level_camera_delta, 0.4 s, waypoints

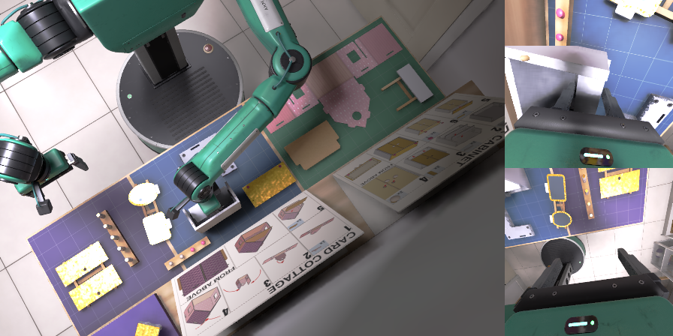R -462 1013 179, 0 100 0, -83 0 -55, 110. L -124 1226 146, 11 98 -14, -54 18 82, 54. Base. Camera 1288, 0 98 20, 100 0 0

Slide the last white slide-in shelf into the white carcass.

R500500500500500500500 L497494503484500491500 B500500500
